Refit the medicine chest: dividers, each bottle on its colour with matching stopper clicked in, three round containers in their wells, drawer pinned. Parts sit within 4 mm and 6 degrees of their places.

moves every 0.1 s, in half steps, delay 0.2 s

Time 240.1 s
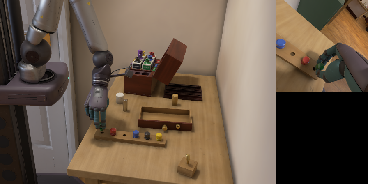C527 R473650483500600500490500401014t515531625i524560626m506561625r490540560l479540554e439519530

Rl500501498
hold
R502490506t502514496m499494497r499501499
R506472520i498491497l500501500
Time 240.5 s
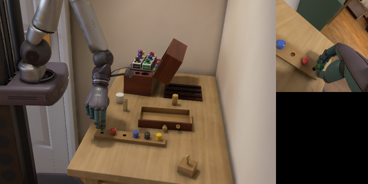C527 R473650483500600500490500401014t515531624i524560626m507561625r490541557l479541551e439519530

R517456546500496500500t502515496r500501499
R531448575500494500500r500502499
R542452599500492500500
R546460613500490500500t502515495
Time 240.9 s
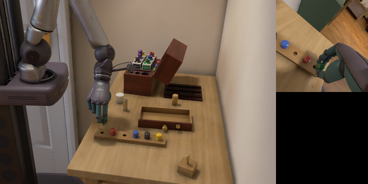C527 R476644490500600500491500400014t515531625i524560626m506561625r490542556l478542551e432517531

R548466616500490500500
R549470618502490499500
R548472616502490499500
R548472616500490500500
